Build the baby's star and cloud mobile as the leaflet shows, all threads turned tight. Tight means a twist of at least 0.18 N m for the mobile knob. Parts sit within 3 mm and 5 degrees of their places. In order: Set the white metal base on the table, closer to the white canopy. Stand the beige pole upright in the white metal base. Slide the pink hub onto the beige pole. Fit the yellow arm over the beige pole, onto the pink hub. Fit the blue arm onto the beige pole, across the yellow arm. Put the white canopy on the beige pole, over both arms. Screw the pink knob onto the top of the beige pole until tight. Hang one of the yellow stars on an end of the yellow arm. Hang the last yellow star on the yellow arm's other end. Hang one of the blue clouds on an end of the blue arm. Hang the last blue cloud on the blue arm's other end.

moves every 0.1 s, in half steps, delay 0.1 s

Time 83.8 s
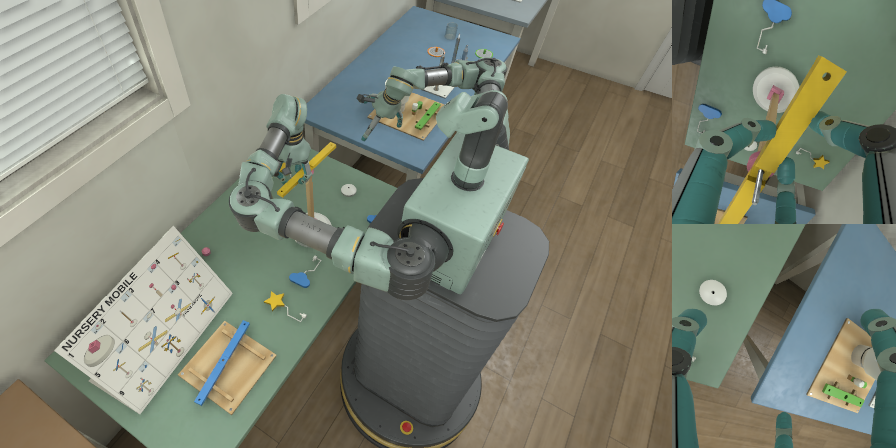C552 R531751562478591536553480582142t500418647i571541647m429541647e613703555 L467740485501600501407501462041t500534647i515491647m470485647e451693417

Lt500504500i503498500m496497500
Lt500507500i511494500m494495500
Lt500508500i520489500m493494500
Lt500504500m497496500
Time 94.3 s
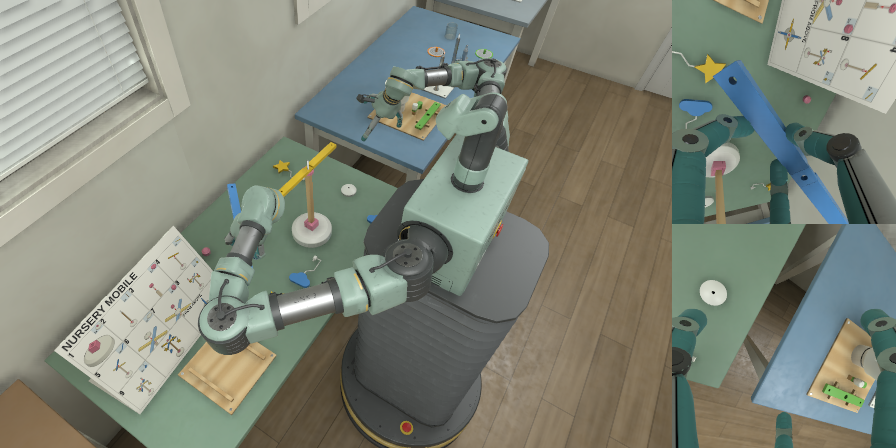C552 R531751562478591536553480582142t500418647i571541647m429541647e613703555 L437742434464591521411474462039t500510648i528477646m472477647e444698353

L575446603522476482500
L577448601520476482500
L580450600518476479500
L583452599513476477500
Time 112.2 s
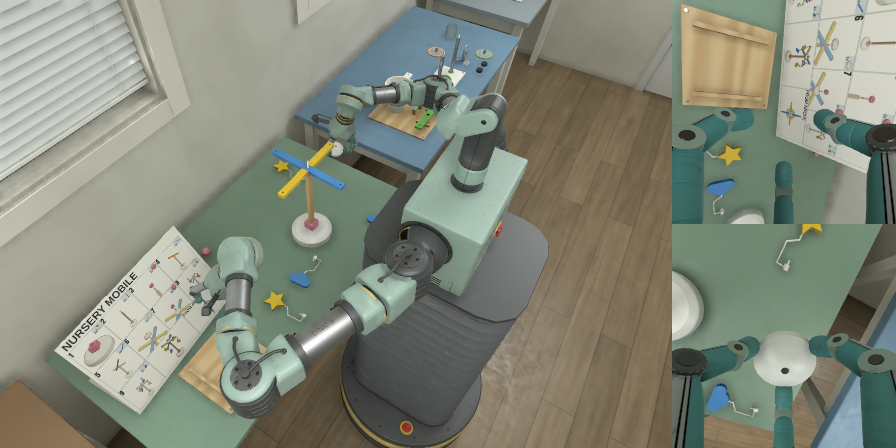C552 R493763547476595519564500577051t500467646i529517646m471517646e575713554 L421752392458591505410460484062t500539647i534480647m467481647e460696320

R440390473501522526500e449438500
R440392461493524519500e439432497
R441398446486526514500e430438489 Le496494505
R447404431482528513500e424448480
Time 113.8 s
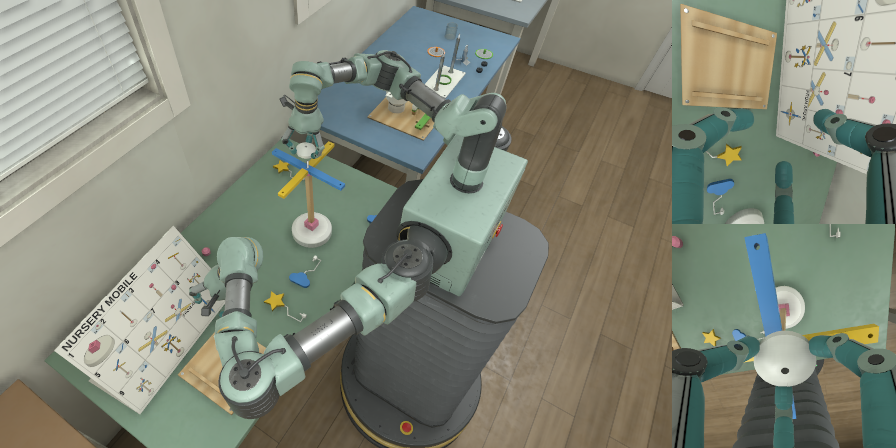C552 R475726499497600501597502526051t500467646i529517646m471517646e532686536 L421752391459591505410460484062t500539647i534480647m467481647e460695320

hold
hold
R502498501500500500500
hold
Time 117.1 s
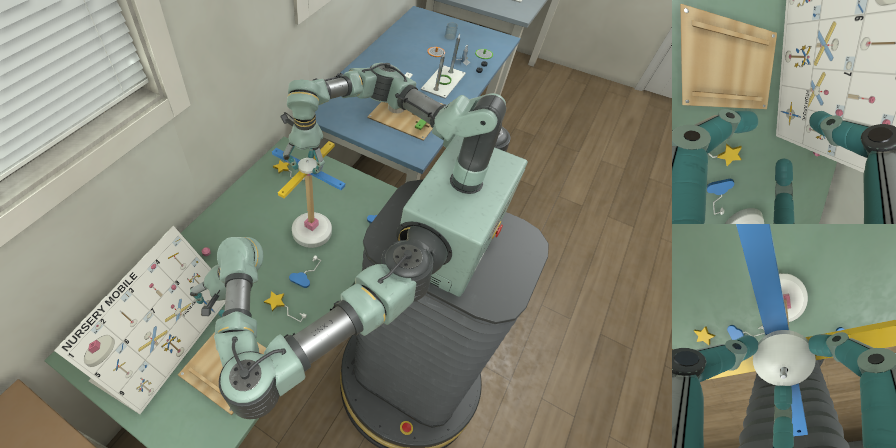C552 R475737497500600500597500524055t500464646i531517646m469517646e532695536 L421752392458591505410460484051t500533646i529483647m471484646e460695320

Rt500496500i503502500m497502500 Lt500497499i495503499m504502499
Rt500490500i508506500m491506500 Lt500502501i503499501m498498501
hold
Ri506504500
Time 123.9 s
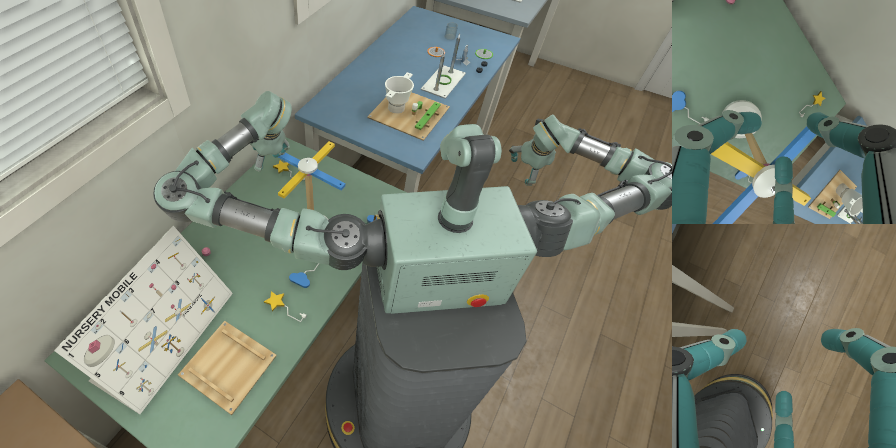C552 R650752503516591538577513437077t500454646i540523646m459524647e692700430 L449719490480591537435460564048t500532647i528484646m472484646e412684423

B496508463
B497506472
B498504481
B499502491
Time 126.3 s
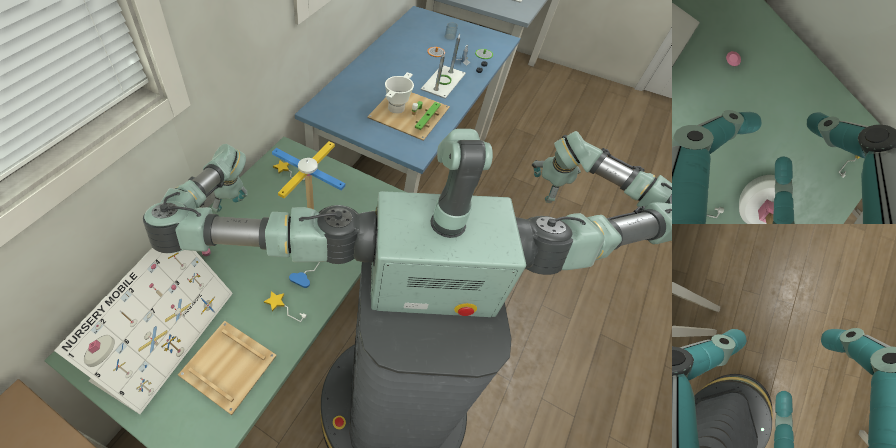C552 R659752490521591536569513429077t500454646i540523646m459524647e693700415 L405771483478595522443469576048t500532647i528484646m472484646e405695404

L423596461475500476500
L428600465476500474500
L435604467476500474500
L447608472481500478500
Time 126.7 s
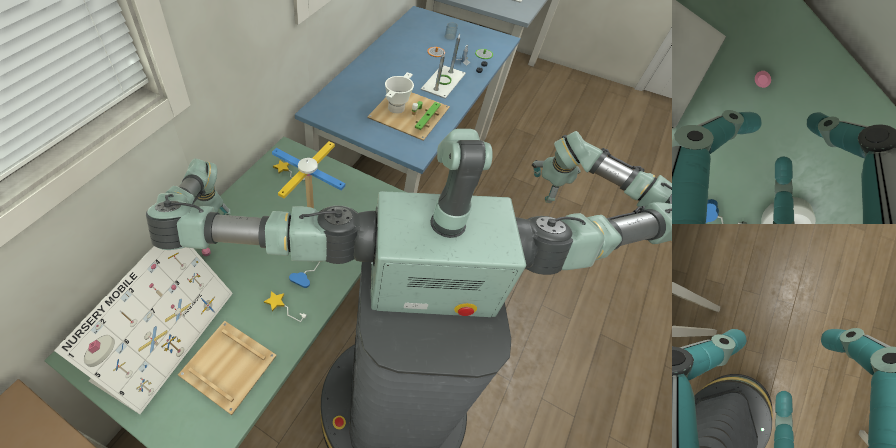C552 R659752490521591536569513429077t500454646i540523646m459524647e693700415 L394786478491599509440488579048t500532647i528484646m472484646e406697411

L459608478487500484500e518536577
L474590484e517532568
L485564490e513528550
L494532493e507518526
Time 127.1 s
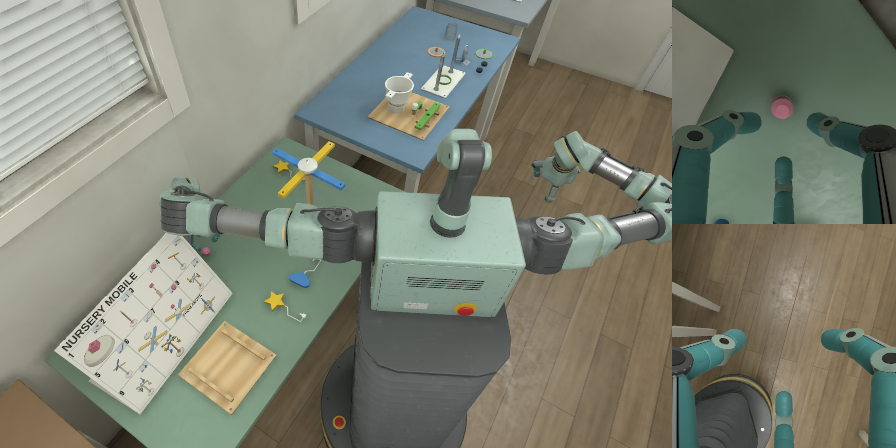C552 R659752490521591536569513429077t500454646i540523646m459524647e693700415 L387805474500600500440500580048t500532647i528484646m472484646e409703422

L498514495
L501500498500500500500
hold
L503496499
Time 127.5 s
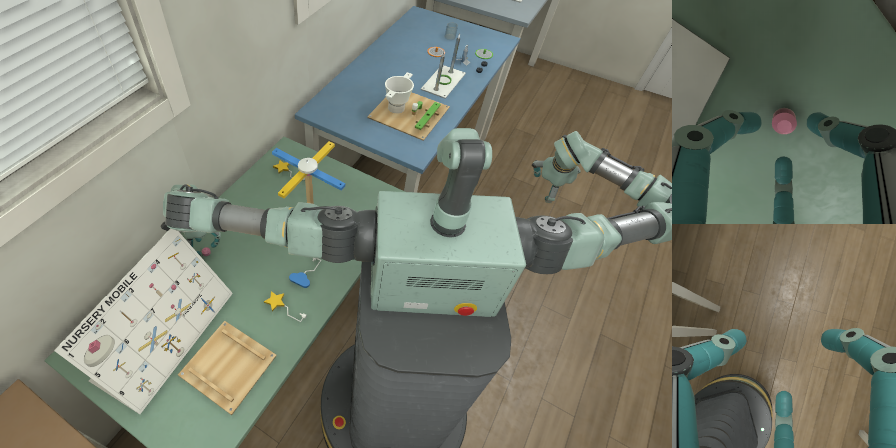C552 R659752490521591536569513429077t500454646i540523646m459524647e693700415 L386808473500600501440500580048t500532647i528484646m472484646e409704424

L503498499t500496500i496502500m503502500
L503502499t500497499i497502499
L503508499t500493498i491505497m509505497
L503516499t500499500i498501500m501501500
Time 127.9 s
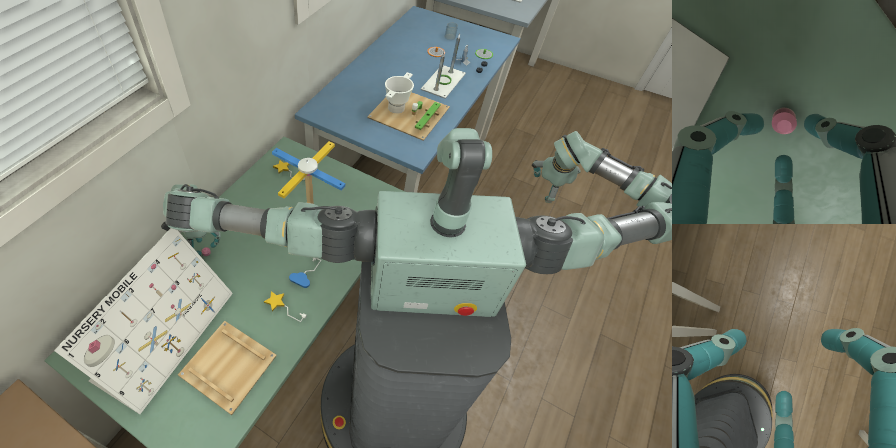C552 R659752490521591536569513429077t500454646i540523646m459524647e693700415 L387809473500600500439500580040t500528646i524486645m476486646e410704424

L503524499t500495499i493504498m506504498
L501530498t500501502i502498502m498499502
L501532498t500497499i496502499m504502499
L501526498t500502501i504498502m497498502
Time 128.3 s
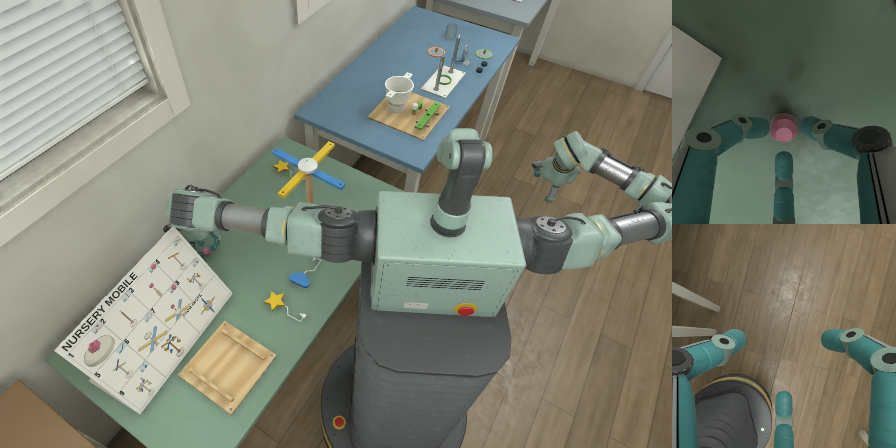C552 R659752490521591536569513429077t500454646i540523646m459524647e693700415 L387814473500600500440500580035t500526646i521488646m478487646e411707427

L503518499
L503508499
Lm498499500
Lt500501500
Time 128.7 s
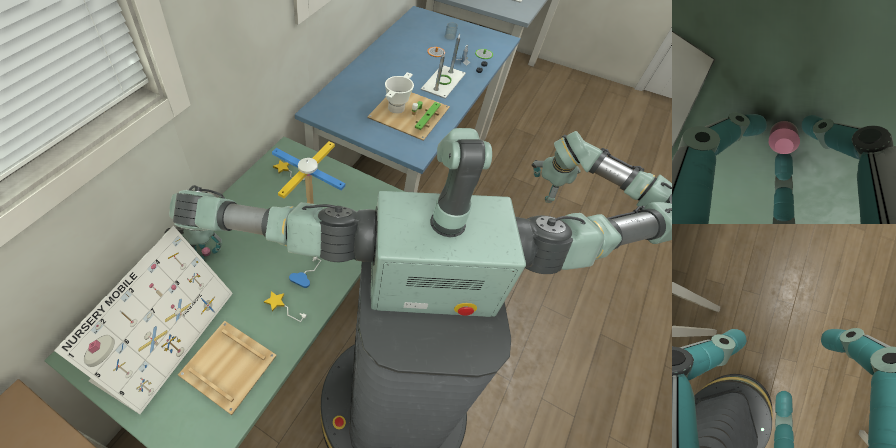C552 R659752490521591536569513429077t500454646i540523646m459524647e693700415 L387817474500600500439500580040t500528647i524487647m476486646e412709428

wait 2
Lt500496500i496502500m503502500
Lt500488500i489506500m510506500
Lm510506500
Lt500498499i496502498m503502499
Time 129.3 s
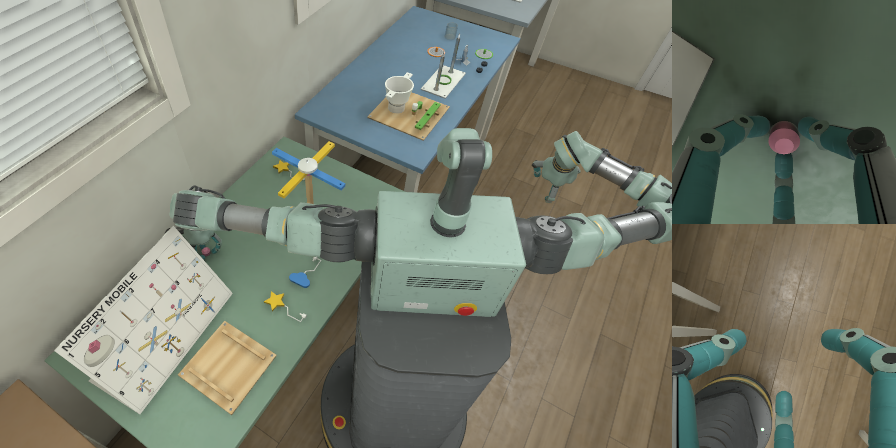C552 R659752490521591536569513429077t500454646i540523646m459524647e693700415 L387817474500600500440500580024t500519647i517490648m482489647e412709428

Lt500495497i491505495m508505496
Lt500489494i485509491m515508491
Lt500486494i483510491m518509491
Lm517509491
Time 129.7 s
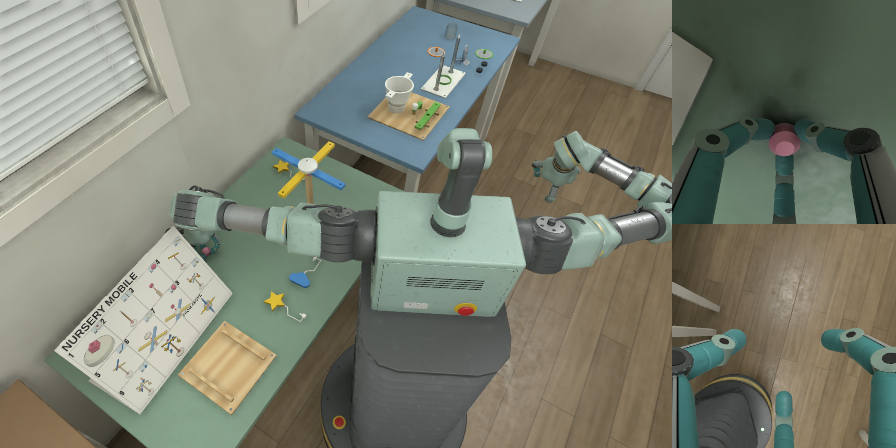C552 R659752490521591536569513429077t500454646i540523646m459524647e693700415 L387817474500600500439500580022t500519646i516491646m483490646e412709428

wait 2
L501490498
L500480500
L501454503
L502428505499498502500
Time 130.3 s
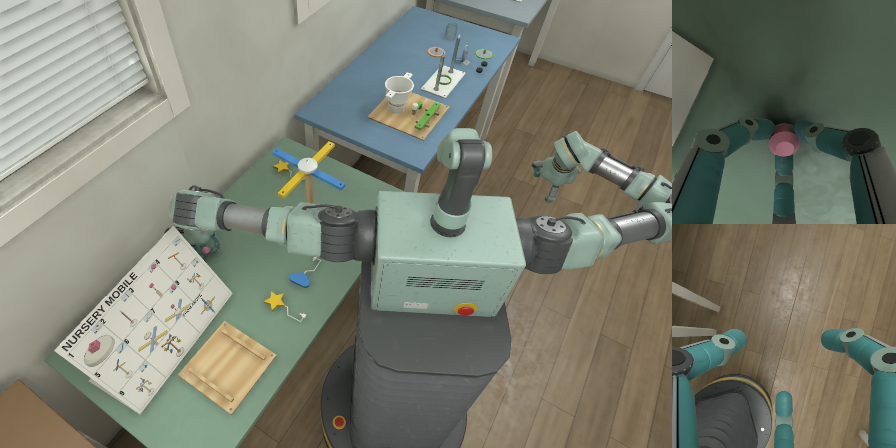C552 R659752490521591536569513429077t500454646i540523646m459524647e693700415 L387815474500600500440500580022t500519646i516491646m483490646e411708427

L506402517501496503500
L512386532505494508500
L518380549512490513500
L524380560518488520500
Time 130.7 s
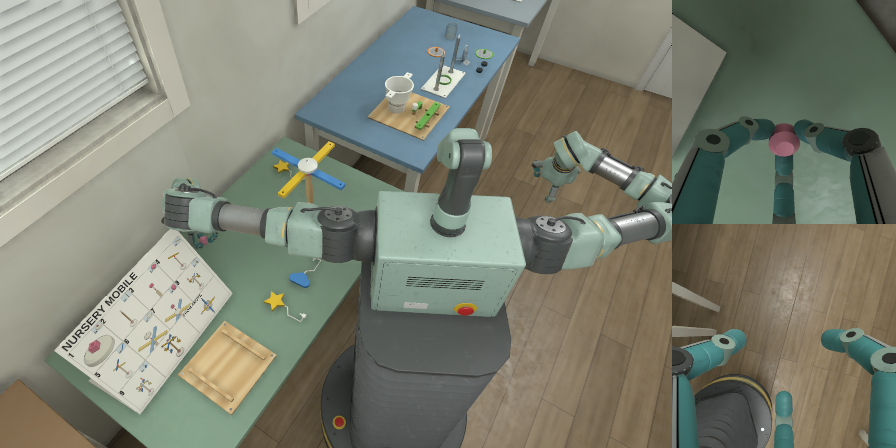C552 R659752490521591536569513429077t500454646i540523646m459524647e693700415 L388799478497600502438497578022t500519646i516491646m483490646e408700420

L531382565525486524500
L539384568529486526500
L545386568531484525500
L550388566533484521500
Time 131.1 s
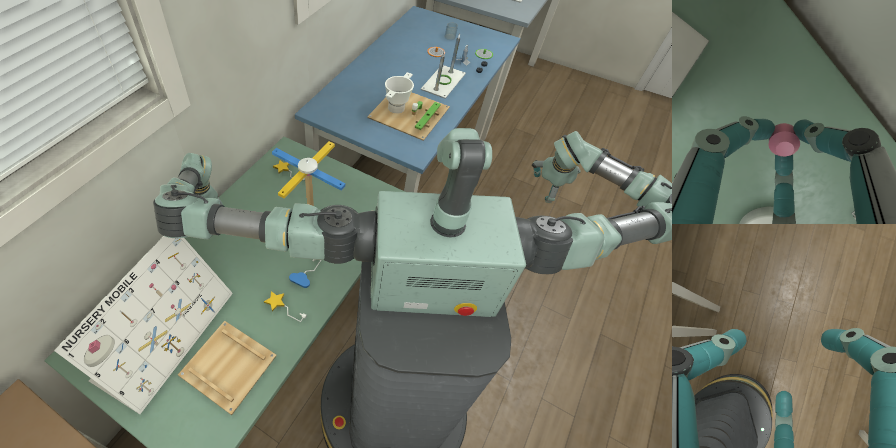C552 R659752490521591536569513429077t500454646i540523646m459524647e693700415 L393779490483597516433477571022t500519646i516491646m483490646e407696414

L557390564529484513500
L563392560525484507500
L571394554520482499500
L578396548517482494500
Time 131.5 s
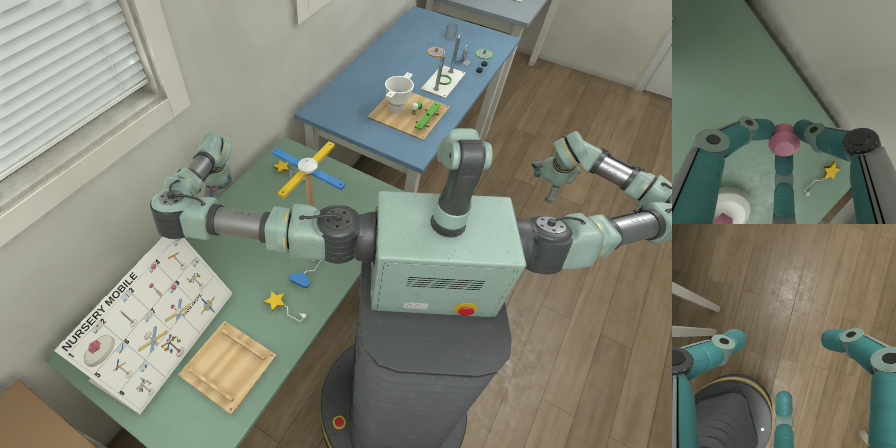C552 R659752490521591536569513429077t500454646i540523646m459524647e693700415 L402760501473592529429460559022t500519646i516491646m483490646e407694416

L585400540513480488500
Re500500504 L592402534512482485500e513476550
L600406524510480485500
L605410516510480485500
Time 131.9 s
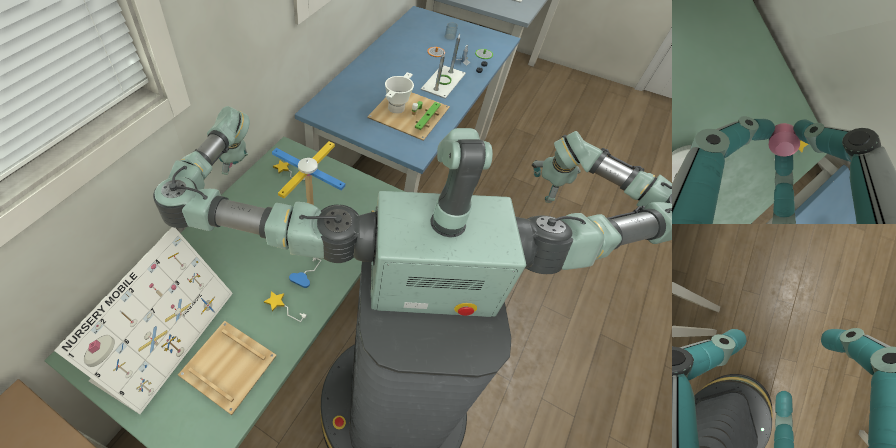C552 R659752490521591536569513429077t500454646i540523646m459524647e693700415 L417743509475591534421461547022t500519646i516491646m483490646e409691423

L611418505508478484500
L617426497507478481500
L618436486499478478500
L618444480490478475500
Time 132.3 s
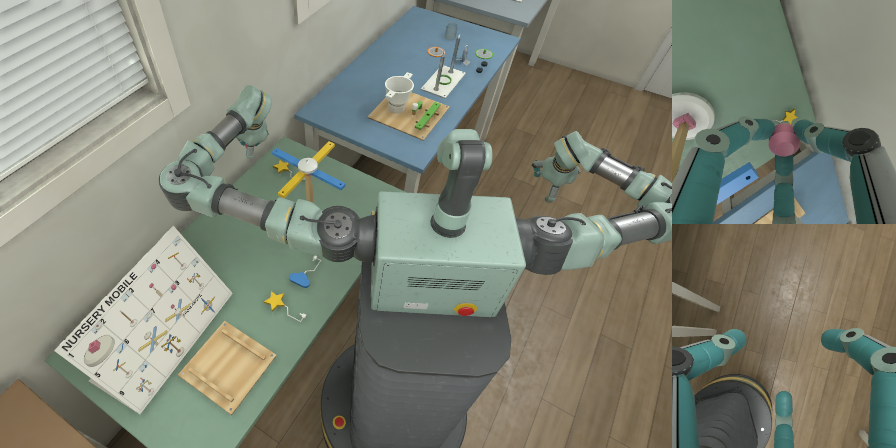C552 R659752490521591536569513429077t500454646i540523646m459524647e693700415 L437729510480591536412467533022t500519646i516491646m483490646e412686432

L612454474480480473500
L606464469472480472500
L595476467467480475500e537468561
L590488465463482478500
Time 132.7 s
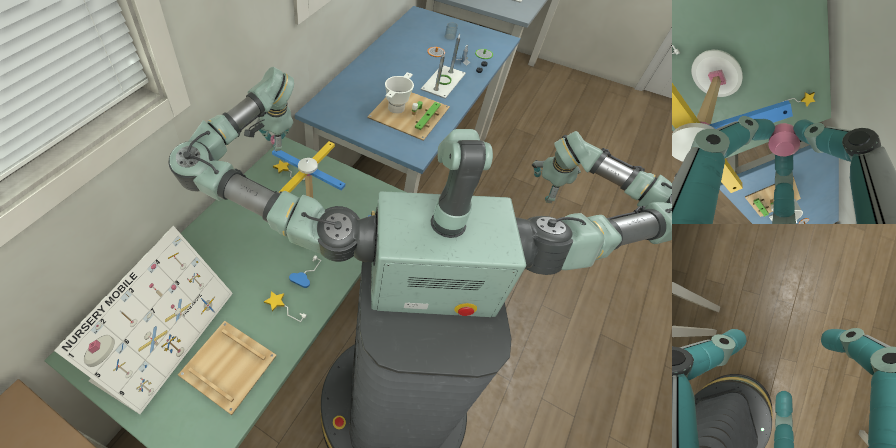C552 R659752490521591536569513429077t500454646i540523646m459524647e693700415 L457722506491597523404485524022t500519646i516491646m483490646e418681442

L584504463463482480500
L576516462466482483500
L559526469474486488500
L541528477483488494500
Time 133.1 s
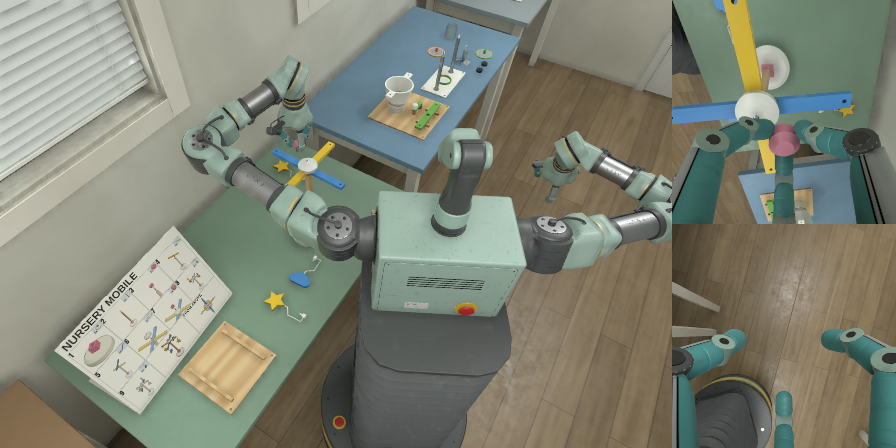C552 R659752490520591536569513429077t500454646i540523646m459524647e693700415 L471723499501600501401501515022t500519646i516491646m483490646e423680450

L521520484491478497500
L507508492496460500500
L501500496497432501500
L501498498499412504500
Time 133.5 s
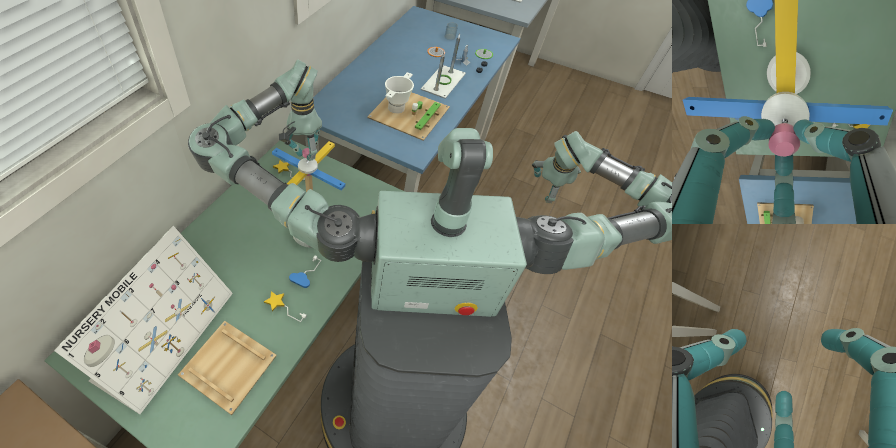C552 R659752490520591536569513429077t500454646i540523646m459524647e693700415 L475726497503600496400502498022t500519646i516491646m483490646e424682452

L501498498499398504500i484509492m516510491
L499498497499396504500
L499498497497410503500
L499498497497430503500
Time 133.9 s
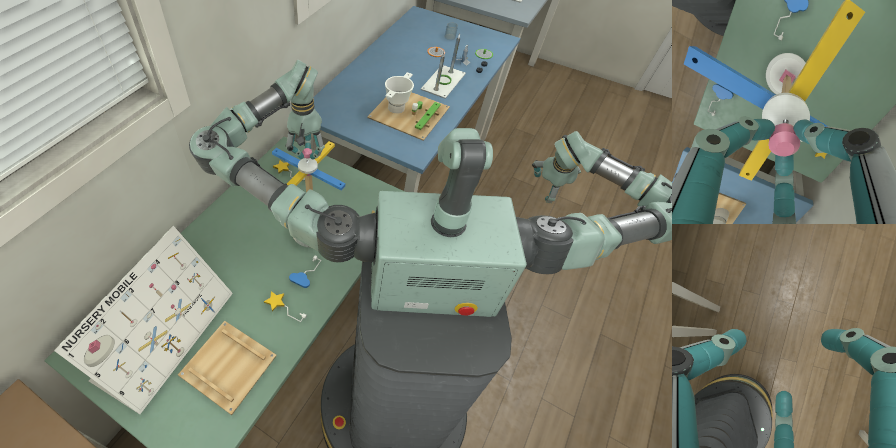C552 R659752490520591536569513429077t500454646i540523646m459524647e693700415 L476726497503600496418500443022t500519646i516491646m483491646e424685453

L499498497499458502500
hold
L499498497500494500500
hold
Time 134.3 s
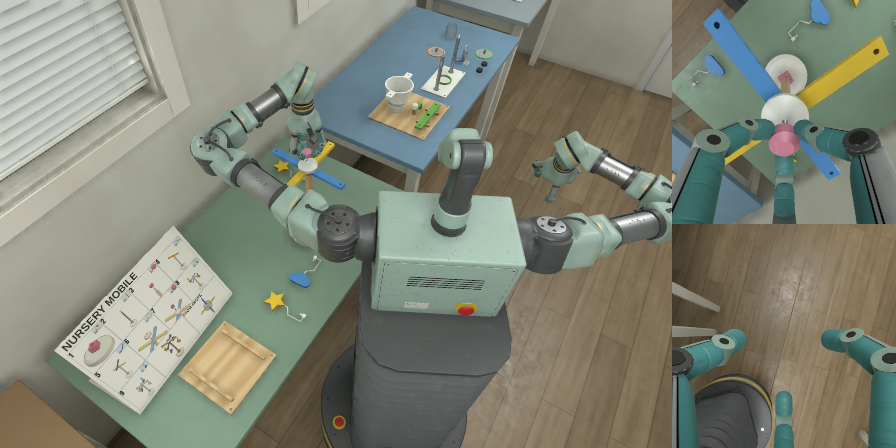C552 R659752490520591536569513429077t500454646i540523646m459524647e693700415 L475726497503600496435499424022t500519646i516491646m483491646e424686453

hold
hold
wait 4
L499500497502500501500
L500500496503500503500
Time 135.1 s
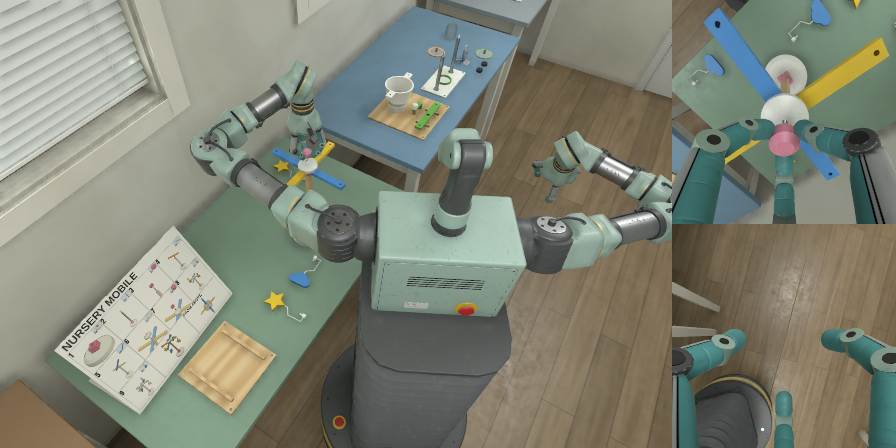C552 R659752490520591536569513429077t500454646i540523646m459524647e693700415 L475727497503600496435499424022t500519646i516491646m483491646e424686453

L500502496504500506500
L502502494506500507500
L502504494506500507500
L502504494506500507500
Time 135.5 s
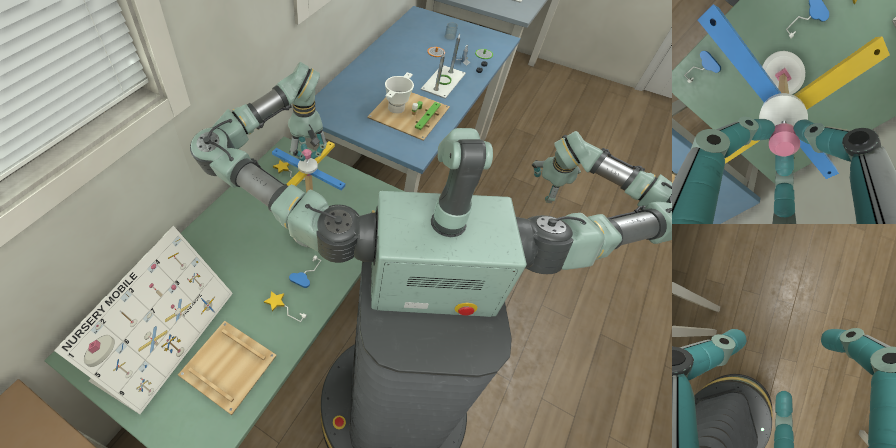C552 R659752490520591536569513429077t500454646i540523646m459524647e693700415 L476727497499600499435499424022t500519646i516491646m483491646e424686453

L500506496504500506500
L500508496504500506500
L500510496
L500512496
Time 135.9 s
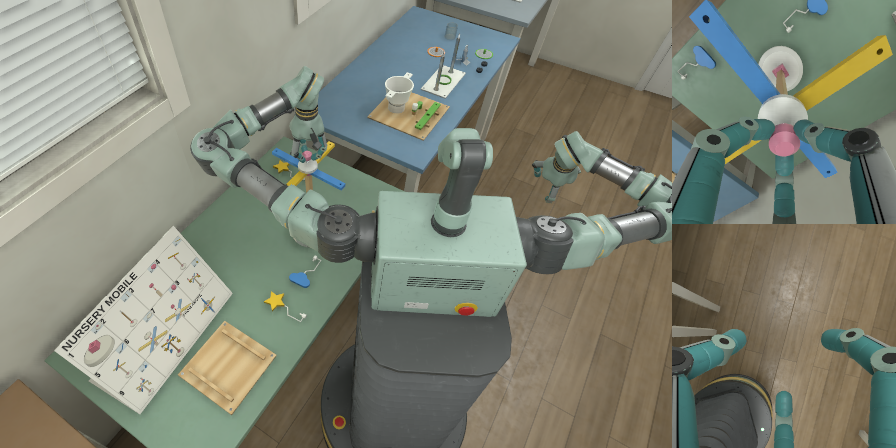C552 R659752490520591536569513429077t500454646i540523646m459524647e693700415 L476729496496600501435498424022t500519646i516491646m483491646e424686453

L499510497
hold
L500502500i485509492m517510491
hold
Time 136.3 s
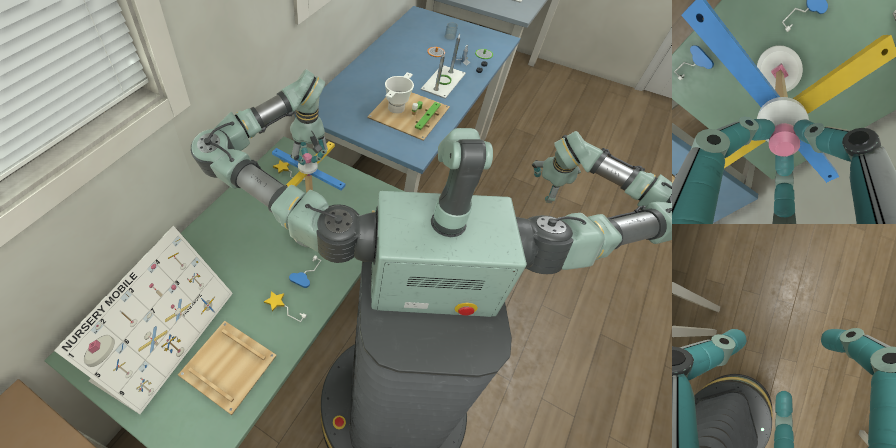C552 R659752490520591536569513429077t500454646i540523646m459524647e693700415 L476731497496600502435498424022t500519646i516491646m483491646e424687453

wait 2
L499498497500522500500
L499498497497548501500t500486494i484510492m518510490
L499500497496584500500
L499500497495610502500
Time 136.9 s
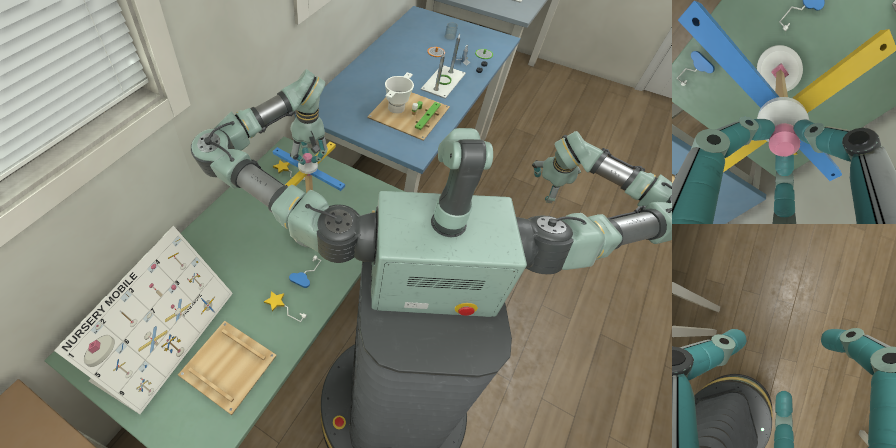C552 R659752490520591536569513429077t500454646i540523646m459524647e693700415 L476731497495600502423497436022t500519646i516491646m483491646e424686453

L499500497495628502500
L499500497495634502500
L499500497493636502500
L499500497493634502500e501474496
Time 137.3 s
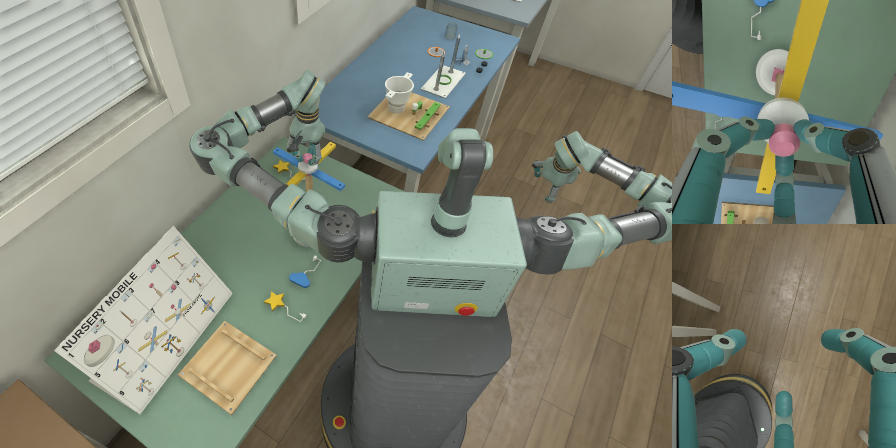C552 R659752490520591536569513429077t500454646i540523646m459524647e693700415 L476731497495600502400495505022t500519646i516491646m483491646e424683452

L499500497493634502500
L499498497495634502500
L499500497495636502500
L499500497495636502500t500486493i484511490
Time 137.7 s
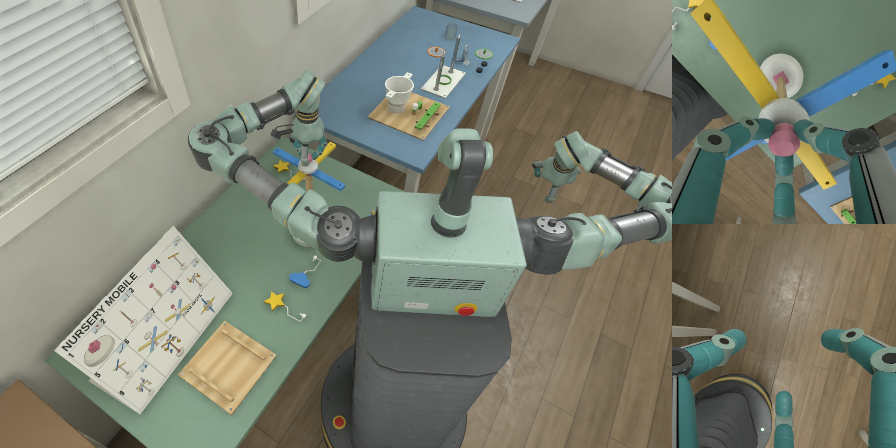C552 R659752490520591536569513429077t500454646i540523646m459524647e693700415 L476731497495600502435496576022t500519646i516491647m483491645e424679451

L499500497493636502500
L501498498493634502500
L501500498493634502500
L501500498495634502500
